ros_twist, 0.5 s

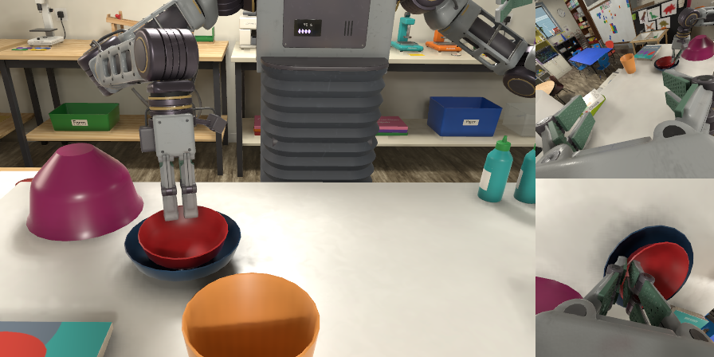R 635 -289 62, 20 4 -98, 95 23 20, 7. L 536 266 353, 67 -65 -37, -71 -70 -5, 112. Camera 1226 -167 397, -90 2 -43, 2 100 1

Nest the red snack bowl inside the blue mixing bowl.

right_twist: {linear: {x: 0.000, y: 0.001, z: -0.008}, angular: {x: 0.00, y: 0.00, z: 0.00}}
right_gripper: {position: 0.000}
left_twist: {linear: {x: 0.000, y: 0.000, z: 0.000}, angular: {x: 0.00, y: 0.00, z: 0.00}}
left_gripper: {position: 0.112}
